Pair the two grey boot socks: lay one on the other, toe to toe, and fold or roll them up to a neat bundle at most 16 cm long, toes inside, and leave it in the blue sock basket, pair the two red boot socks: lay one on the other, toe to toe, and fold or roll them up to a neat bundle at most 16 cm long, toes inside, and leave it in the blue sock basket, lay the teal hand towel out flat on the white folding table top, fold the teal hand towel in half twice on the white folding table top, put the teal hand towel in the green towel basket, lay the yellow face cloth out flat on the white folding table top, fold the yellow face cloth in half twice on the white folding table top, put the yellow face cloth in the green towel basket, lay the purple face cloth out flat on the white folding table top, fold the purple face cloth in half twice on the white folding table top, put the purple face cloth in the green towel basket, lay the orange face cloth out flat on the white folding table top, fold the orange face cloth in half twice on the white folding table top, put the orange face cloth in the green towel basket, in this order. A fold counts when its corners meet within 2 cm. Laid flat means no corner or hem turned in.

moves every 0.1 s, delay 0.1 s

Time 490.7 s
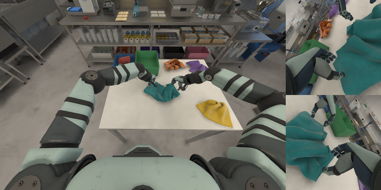C556 R557640364500600500454500589050t512508604i518570605m504571605r490572602e604570287 L511644375500600500449500414050t513492605i517430606m503429605r490428602e447571314 E500556

R501514499 L499508499
R500512499 L499506499
R500509499 L499504499
R500505499 L499503499
R499502499
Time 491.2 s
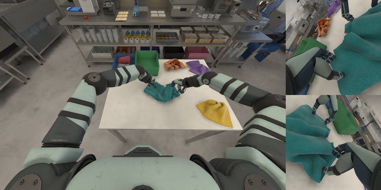C556 R558647364500600500454500589050t512508604i518570605m504571605r490572602e604574287 L511648376500600499449499414050t513492605i517430606m503429605r490428602e448573314 E500556

hold
hold
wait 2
R499500499 L499500498
hold
R499501499
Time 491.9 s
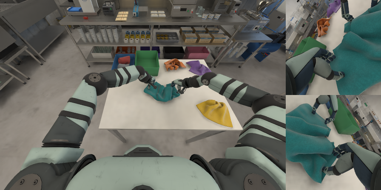C556 R558648364500600500454500589050t512508604i518570605m504571605r490572602e604574287 L511649375500600499449499414050t513492605i517430606m503429605r490428602e448574314 E500556

hold
R500500499 L499500499
R500500499
hold
R499500499
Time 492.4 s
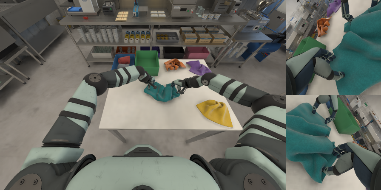C556 R558649364500600500454500589050t512508604i518570605m504571605r490572602e604575287 L511649376500600499449499414050t513492605i517430606m503429605r490428602e448574314 E500556

hold
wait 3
R499500499 L499500499
R499501499
hold
R499500499 L499500498
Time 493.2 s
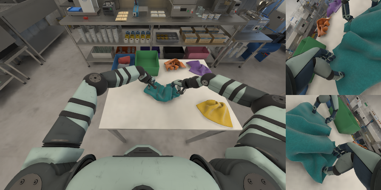C556 R558649364500600500454500589050t512508604i517570605m504571605r490572602e604575288 L511649376500600499449499414050t513492605i517430606m503429605r490428602e448574314 E500556

R499500499
R499501499 L499500499i501499499
L499500499
Ri500501500
hold
L499500499
hold
Lt500499500i500500501
L498500498
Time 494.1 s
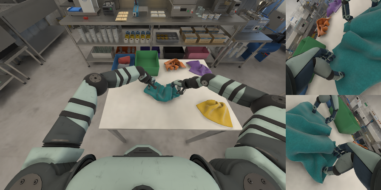C556 R558650364500600500454500589050t512508604i517570605m504571605r490572602e603575288 L511650376500600499449499414051t513492605i518429605m503429605r490428602e448574314 E500556

R499500499500501500500 L496500498500499500500
R498500499500503500500 L493500498500497500500i499500500
R498500498500505500500 L490500497500495500500
R498500498500506500500 L486500495500493500500t499501500i499501500
R498500498500507500500m499500500 L483500495500492500500i500501500
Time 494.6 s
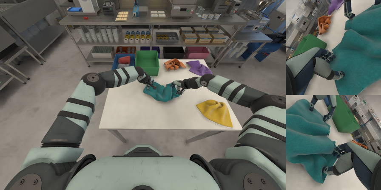C556 R558650364500600500459500591050t512508604i517570605m504571605r490572602e603575288 L508650375500600499453499412050t513491605i517429605m503429605r490428602e446574314 E500556

R498500499500507500500i501501501m499500501 L482500494500492500500
R498501499499508500500 L483500494501492500500
R498501498499508500500 L482500495501491500500
R498500498500508499500m500499500 L482500495500491500500
R498501498500508499500 L482500495500492500500
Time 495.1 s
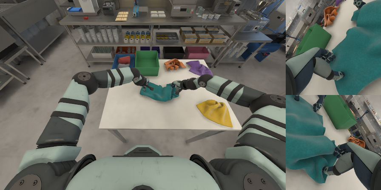C556 R557650364500600500472500596051t512508604i518571606m503572606r490572602e603575288 L499650373500600500468500405050t512492605i518429605m503429605r490428602e439573315 E500556

R498501498500508500500i500501499 L483500495500492500500
R498500498499508500500 L483500495500491501500
R499501498499508500500 L483500494500491501500t500501500
R499501499499507500500 L484501494500492500500
R498501498500506499500 L485500495500493500500
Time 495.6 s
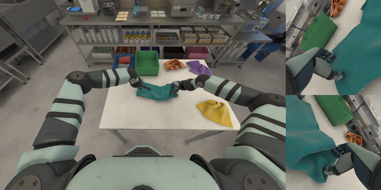C556 R557650363499600500486500599050t512508604i518571605m503571606r490572602e602575290 L491650370500600500483500401050t513492605i518429605m503429605r490428602e434571314 E500556

R498500498500505499500 L488500496500495500500t500502499
R499500498499504500500 L492501497500497500500
Rm500498499 L495501498500498500500
R500501499500501500500 Lt499501500
Li500501499
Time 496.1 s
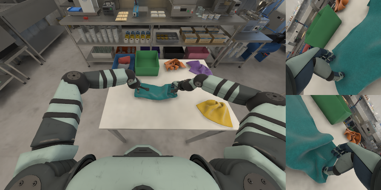C556 R556650363500600500492500600050t512508604i518571605m503571605r490572602e601575291 L487650369500600500490500401051t513493604i518429605m503429605r490428602e431571314 E500556

Rm500499500
Lt499500501
Ri499501500
L498500499
R499500498500501500500 L497500498500499500500t499499500i500500501
R498501497499502499500i500500501m500499501 L494500497500498500500
R497501496499504499500 L491500496500497500500
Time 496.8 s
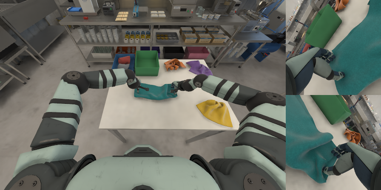C556 R556650363500600500493500600050t512508604i517571605m503570605r490572602e601575291 L486650369500600500490500400051t513492605i518430605m503429605r490428602e431571314 E500556

R497500495499505500500t501500501m500499501 L487501495500497500500
R496501494500505500500m500499500 L487500495500497500500
R496501494500505500500t501500500 L487500494500497500500
R496501494499505500500t500501500i500502500r500499500 L487500495500497500500
R496501495499505500500t500508499i500498499m500497499r500495500 L489500495500497500500
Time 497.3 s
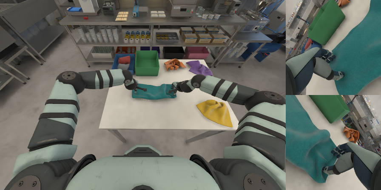C556 R555650361500600501501499600050t513508605i517571606m503571606r490572602e600575292 L481650367500600500496500400050t512491605i518430605m503429605r490428602e427570313 E500556

Rt501514498i500494499m500495499 L492500497t499501500
R498501497499501499500t501516498i500492499m500494499r500495500 L495500498500499500500
Rt500509499i500493500m500493500r500494500
Rt500503500m500494500r500493500 Lt500501500
Rt500499500m500495500r500493500
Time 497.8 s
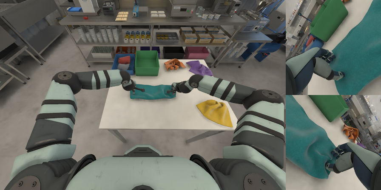C556 R554650360501600500506500600030t513523603i517566605m503565604r490565602e599575293 L478650366500600500499500400050t512492605i518430605m503429605r490428602e424570313 E500556

Rt500498501r500495500
Rt500498501r500496500
Rt500498501m500498501
Rt500498500r500498500
R497500498 L498500498
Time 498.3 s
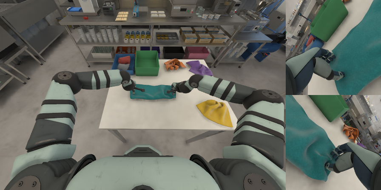C556 R554650360501600500506500600029t513520604i517563605m503561605r490557602e599574293 L478650366500600500499500400050t513492605i518430605m503429605r490428602e424570313 E500556

R495501497i501499500m500498500r500499500 L496500497
R491501494 L492500494
R488500491 L487500492
R484500489 L483500490
R481501488 L481500489
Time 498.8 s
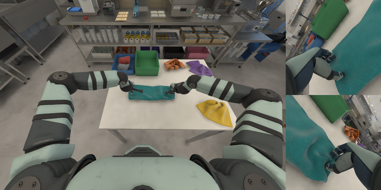C556 R550650358501600500506500600029t513519604i518562605m503560605r490556602e598574294 L474650363500600500499500400050t513492605i518430605m503429605r490428602e421570312 E500556

R480501488 L481500488
R481500487 L481500488
R481501487 L481500488i500499500
R481501487 L481500488
R480501487499500501500 L481500488
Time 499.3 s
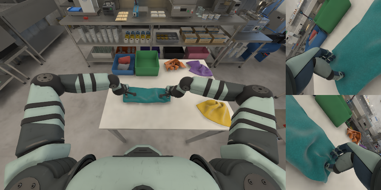C556 R541650352501600500506500600029t513519604i518562605m503559605r490556602e593574298 L464650357500600500499500400051t513492605i518429605m503429605r490428602e411568308 E500556

R481501487 L481500488
R481501487 L481500488t499501499
R481501487 L481500488i500501499
R480501487 L481500488
R481501487 L481500488
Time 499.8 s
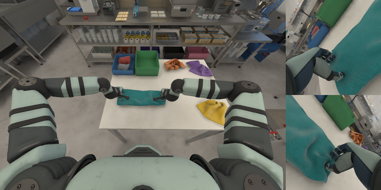C556 R531650347500600500506500600029t513519604i518562605m503559605r490556602e587573303 L454650351500600500499500400051t513492604i518429605m503429605r490428602e402567303 E500556

R481501487 L481500488t499500500
R481500487 L481500488i500500501
R481500487 L481500488t499500501
R481501487 L482500488
R481501487 L482500488
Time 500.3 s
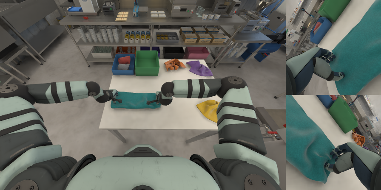C556 R522650341499600500506500600029t513519604i518562605m503559605r490556602e577573307 L444650346500600500499500400051t512492604i518429605m503429605r490428602e392567295 E500556

R481500487 L482500488
R481500487 L482500488
R482501487500501500500 L482500488
R484501488 L483500489
R485500490 L485500490i500501500
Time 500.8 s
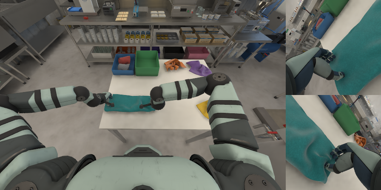C556 R512650335499600500507500600029t513519604i518562605m503559605r490556602e565572312 L435650340500600500499500400051t512492605i518429605m503429605r490428602e383568286 E500556

R489500492 L489500493
R493501494 L494500495
L498500497t500499500
hold
hold
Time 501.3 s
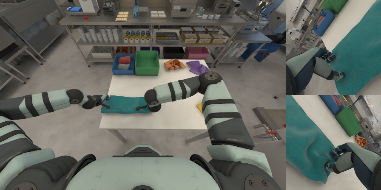C556 R508650333499600500507500600029t513519604i518562605m503559605r490556602e559572313 L430650337500600500499500400050t512492605i518430605m503429605r490428602e379569280 E500556

Re499496500 L500498500501502500500
L500495500502504500500t500501500
L499490500503508499500
L498485500505511499500
L497484500506514499500
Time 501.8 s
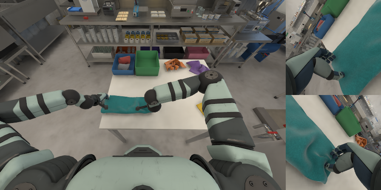C556 R508649333499600500507500600029t513519604i518561605m503559605r490556602e558570313 L430647337501600503491503400050t512492605i518430605m503429605r490428602e377569276 E500556

L497486501506516499500i500499500
L496492501507517497500
L495497501508516494500
L493499501508515493500
L492499502508515493500
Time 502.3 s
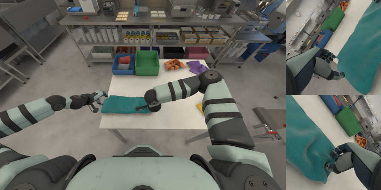C556 R508649333499600500507500600029t513519604i518561605m503559605r490556602e558570313 L428643339509599514464517408051t512492605i518429605m503429605r490428602e371572262 E500556

L491500502508515493500
L490500502508515493500
L490500501508515493500
L490500501508516492500
L490500502508515492500
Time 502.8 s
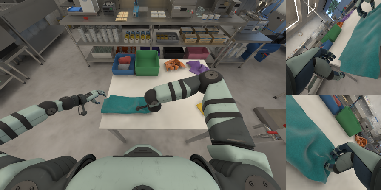C556 R508649333499600500507500600029t513519604i518561605m503559605r490556602e559570313 L423643340527594523444535425051t512492605i518429605m503429605r490428602e369576254 E500556

L491501502508515493500
L492501501508515493500
L492500501508515493500
L493500501507515493500
L494501501507515493500
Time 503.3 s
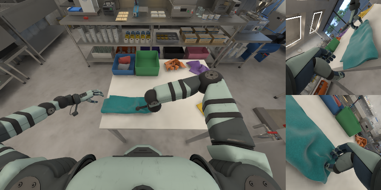C556 R508649333499600500507500600029t513519604i518561605m503559605r490556602e559570313 L418643342545585526432552449051t512492605i518429605m503429605r490428602e370577259 E500556

L496501501508515493500
L498501500508515492500
L500504500506516491500
L502509501504516491500
L505514501503516491500
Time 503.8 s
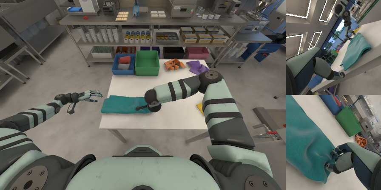C556 R508649333499600500507500600029t513519604i518561605m503559605r490556602e559570313 L417644342564574521430567476051t512492605i518429605m503429605r490428602e375585271 E500556

L506517500502515491500
L508515499501512492500
L510510500501509494500
L512504500501506497500
L511501499
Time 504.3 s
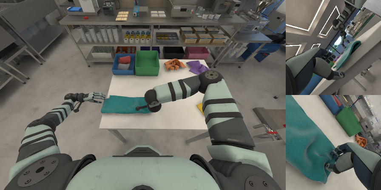C556 R508649333499600500507500600028t513519604i518561605m503559605r490556602e559570313 L421651343576564507436577494051t512492605i518429605m503429605r490428602e388606280 E500556

L507499499
hold
hold
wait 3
L503499499
hold
